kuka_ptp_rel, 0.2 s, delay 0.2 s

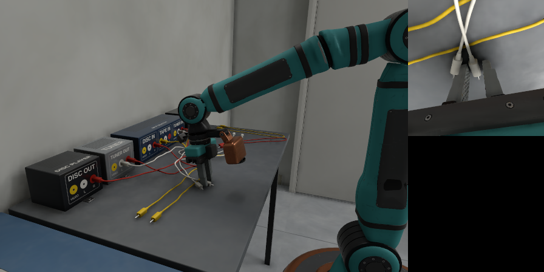R joints -1 -4 120 3 74 -164, 543 19 817, -18 6 -98, -29 -96 0, 22. Camera 361 769 1198, 24 -93 -29, -97 -25 1

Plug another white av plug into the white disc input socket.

GRIP(0.0)
